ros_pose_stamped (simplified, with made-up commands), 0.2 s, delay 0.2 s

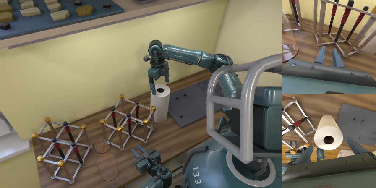R 440 -393 238, -20 2 -98, -11 -99 0, 110. L 411 -107 59, 87 -38 -31, -40 -92 0, 24. Base. Camera 123 308 906, 38 -62 -69, -85 -52 -1
right_pose: {position: {x: 0.4402, y: -0.3926, z: 0.2379}, orientation: {x: -0.993, y: 0.057, z: 0.101, w: 0.004}}
right_gripper: {position: 0.1096}
left_pose: {position: {x: 0.4112, y: -0.1075, z: 0.0592}, orientation: {x: 0.793, y: -0.168, z: 0.574, w: 0.119}}
left_gripper: {position: 0.0240}
base: {forward: 0.0000, left: 0.0000, turn_left: 0.000}

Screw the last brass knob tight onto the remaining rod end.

right_pose: {position: {x: 0.4393, y: -0.3920, z: 0.2297}, orientation: {x: -0.993, y: 0.057, z: 0.101, w: 0.004}}
left_pose: {position: {x: 0.4111, y: -0.1075, z: 0.0591}, orientation: {x: 0.793, y: -0.168, z: 0.574, w: 0.119}}
